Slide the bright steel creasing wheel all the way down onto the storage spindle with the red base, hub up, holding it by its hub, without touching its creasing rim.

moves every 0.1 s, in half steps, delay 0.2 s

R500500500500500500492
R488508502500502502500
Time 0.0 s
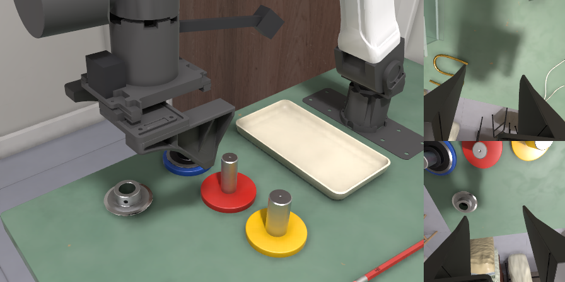C538 R493577347501600498558498419075 L582578232499600501561502421075

R467520504498508502491
R444536514499514504500
R417556533504522503492
R399576543506526503500
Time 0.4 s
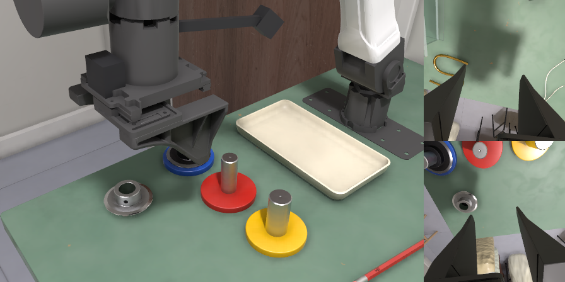C538 R493577348501600498560498420058 L582578232499600501561502421075

R391588548508528503495
R403588545508522501500
R428586541508516501500
R454576530506510501500
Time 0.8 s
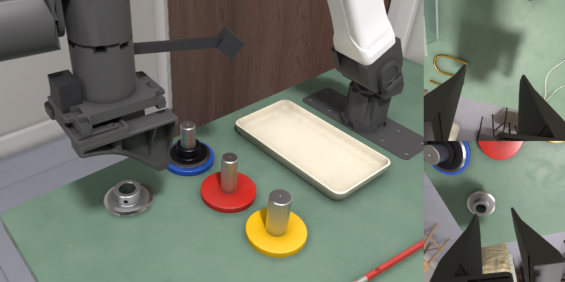C538 R483586354504600501549499413045 L582578232499600501561502421075

R473560519504504501500
R485546510
R493538509504500499500
R495534509
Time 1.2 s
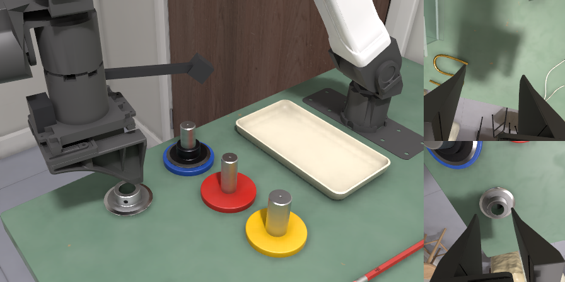C538 R476594358505600502543500410045 L582578232499600501561502421075

hold
hold
hold
R495528507
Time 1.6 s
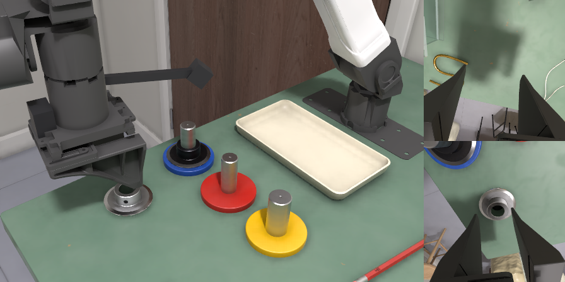C538 R476595358505600502543500410045 L582578232499600501561502421075

R494534497502496502500
R492542487499494506500
R492550485
R494550487499494506500
R495544489
R499538492502496502500
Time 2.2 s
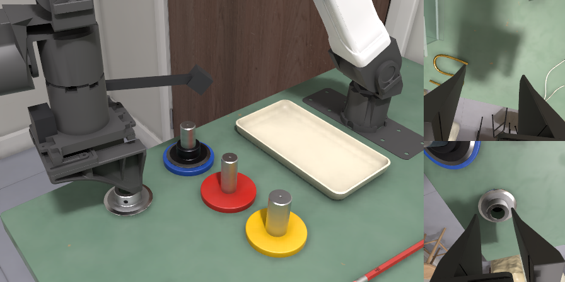C538 R476598357504600502544500410045 L582578232499600501561502421075

hold
hold
hold
hold
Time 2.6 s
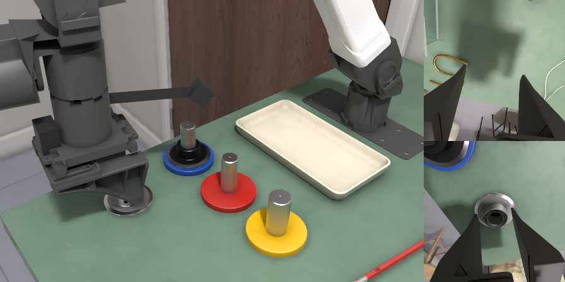C538 R476601357503600501544500410045 L582578232499600501561502421075

R500520498504496501460
R500520498504496501460
R500520498504496501468
hold
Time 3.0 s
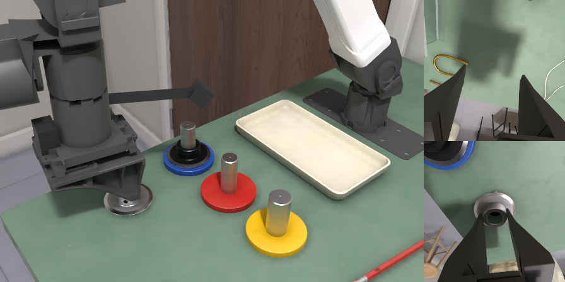C538 R476601356502600501544500410031 L582578232499600501561502421075

R500514498
R506478499502496502500
R516438502
R541410510502494500500
R567384515502492500500
R585366514499488506500
R601366514496484512500
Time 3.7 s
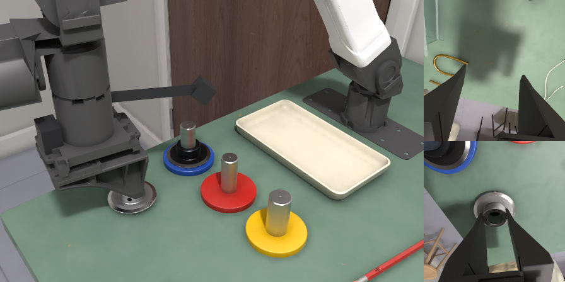C538 R478599357504600502545500411031 L582578232499600501561502421075

R613398513496482512500
R615438512496480512500
R605472514497480508500
R593492515499482506500
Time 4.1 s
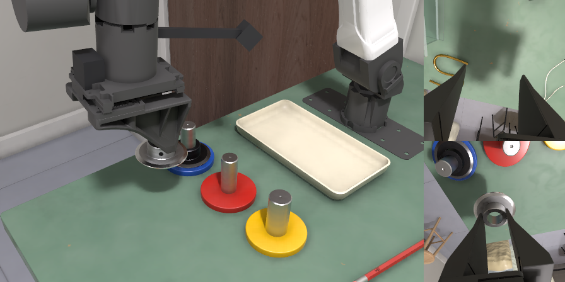C538 R490582357497600498551500414031 L582578232499600501561502421075

R565498513
R542500506497490508500
R520510501499494504500
R508520499504496501500
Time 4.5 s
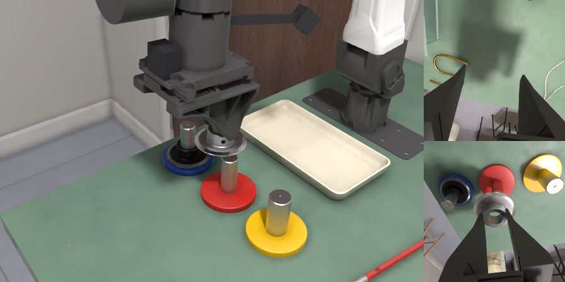C538 R505581360499600499558500418031 L582578232499600501561502421075

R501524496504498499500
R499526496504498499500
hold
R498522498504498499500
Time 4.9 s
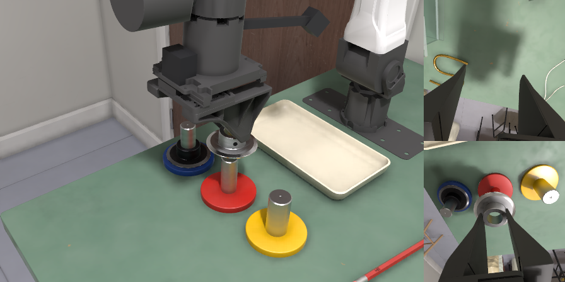C538 R507582361500600499559500419031 L582578232499600501561502421075

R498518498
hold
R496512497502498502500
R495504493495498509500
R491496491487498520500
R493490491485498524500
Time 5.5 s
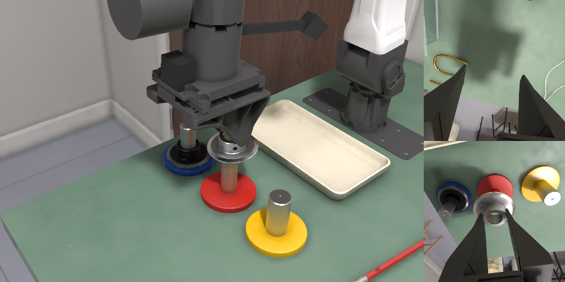C538 R507583361500600500559500419031 L582578232499600501561502421075

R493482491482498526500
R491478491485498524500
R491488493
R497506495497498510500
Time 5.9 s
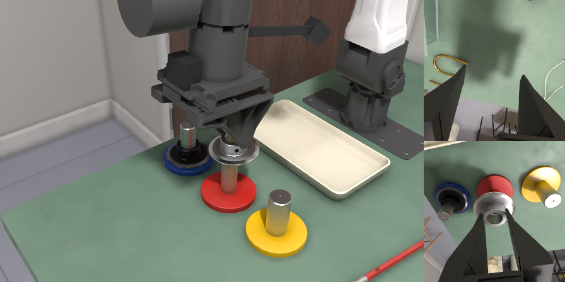C538 R508584361496600496559499420031 L582578232499600501561502421075

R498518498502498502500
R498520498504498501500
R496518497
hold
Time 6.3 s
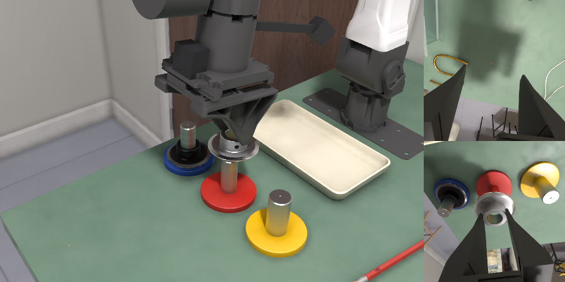C538 R508584361492599494560499420031 L582578232499600501561502421075

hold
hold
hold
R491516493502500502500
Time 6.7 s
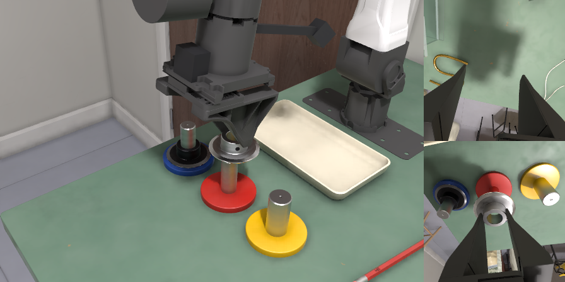C538 R508584361492600494560499420031 L582578232499600501561502421075

R487518492
R487518490
R487518492
R489516492
hold
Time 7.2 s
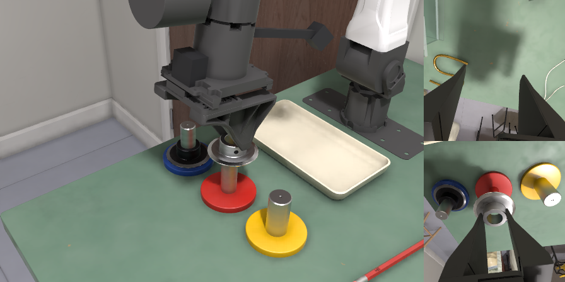C538 R508585360493600494560499420031 L582578232499600501561502421075

hold
hold
hold
R491512495
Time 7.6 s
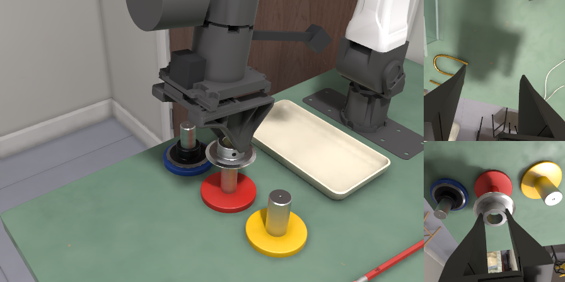C538 R507585360492600494560499420031 L582578232499600501561502421075

R491510495499500504500
hold
hold
hold
R494508497502500502500
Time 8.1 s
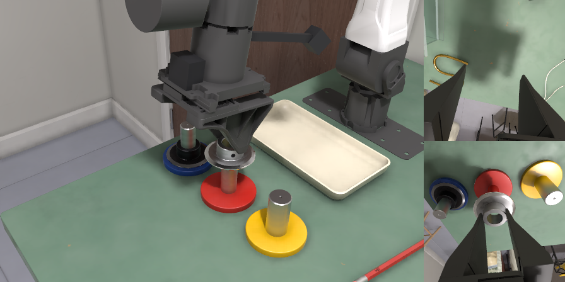C538 R507586359492599493560499420031 L582578232499600501561502421075

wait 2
R494512499502496500500
R494516499504492501500
R494520501504492499500
R496522501
R496522501505494497500
R496522499
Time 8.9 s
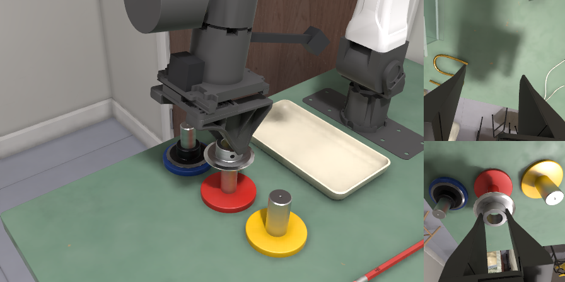C538 R507586359492600494560499420031 L582578232499600501561502421075

R498522502505496497500
R498524502
R498522502504496499500
hold
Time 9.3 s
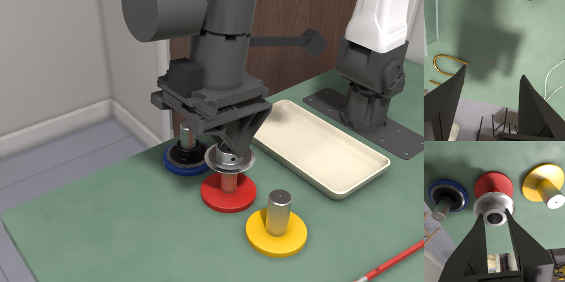C538 R507587360494600495561499421031 L582578232499600501561502421075

hold
hold
R492508497497496508500
R489508494494498511500
R489524494
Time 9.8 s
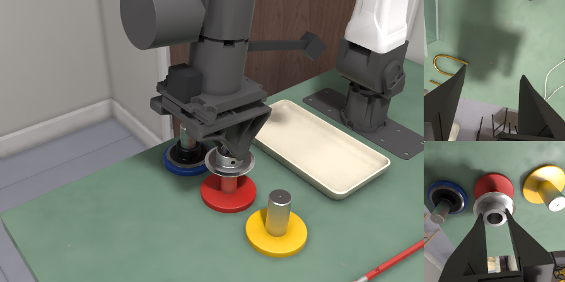C538 R507588360495600495561500421031 L582578232499600501561502421075

R491540495497498508500
R491548495499498506500
R491552495
R492552497
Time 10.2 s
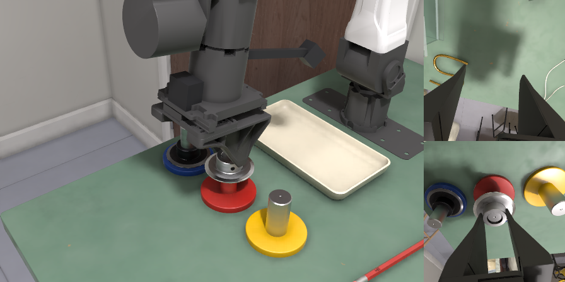C538 R507591360494600495561500421031 L582578232499600501561502421075

R494554497502498502500
R496548499502498500500
R500538502
hold
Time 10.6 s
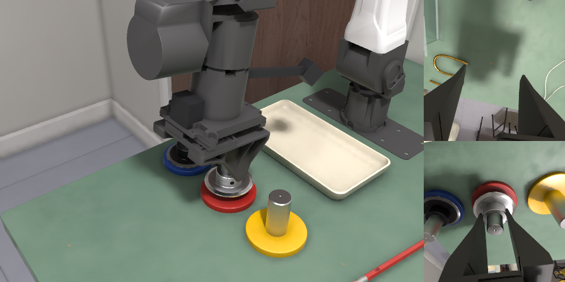C538 R507597360493600494561500421031 L582578232499600501561502421075

R500522502502498500500
hold
hold
R500522502502498500513
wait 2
